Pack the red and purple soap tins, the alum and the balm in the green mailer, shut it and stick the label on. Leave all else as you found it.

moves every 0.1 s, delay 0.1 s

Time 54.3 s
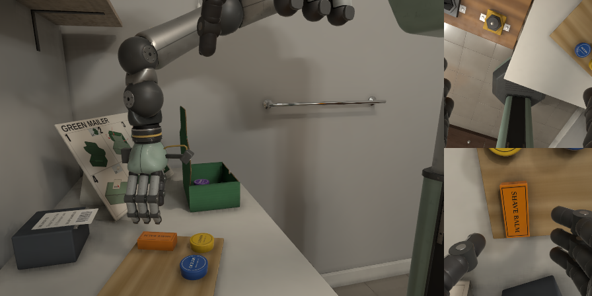C513 R460565390500600500489500401064t500458644i523540646m500540646r477540647e502456439 L505489315501600495451504587126t500576645i523426647m500426647r477426647e572393291

R503522500t500507500i500493500m500493500r500493500
R503526500500501500500t500510500i500490500m500490500r500490500
R502524500t500512500i500489500m500489500r500489500
R502520500t500511500i500488500m500488500r500488500
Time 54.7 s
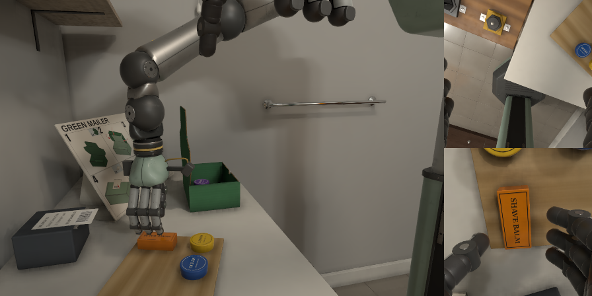C513 R460573390501600500488500401053t500464644i523534647m500534646r477534647e504461435 L505489314501600495451504587126t500576645i523426647m500426647r477426647e572393291

R503517500t500501500i500499500m500499500r500499500
R503514500t500505499i500497499m500498499r500497499
R502513500t500499500i500499500m500499500r500498500
R501507499i500495500m500496500r500495500
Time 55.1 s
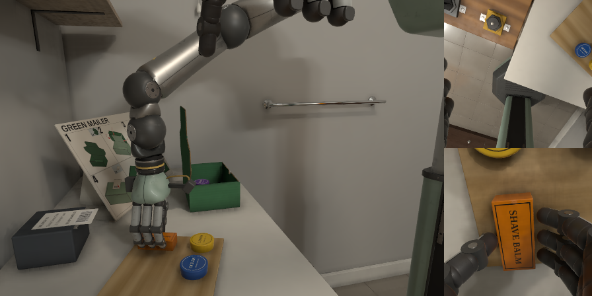C513 R460581390501600500488501401038t500471644i523527646m500527646r477526647e506466430 L505489314501600495451504587126t500576645i523426647m500426647r477426647e572393291

R502501500
Rt500502500i500499500m500500501r500499500
Rt500509498i500498499m500498499r500497499
Rt500515496i500495498m500494498r500494498
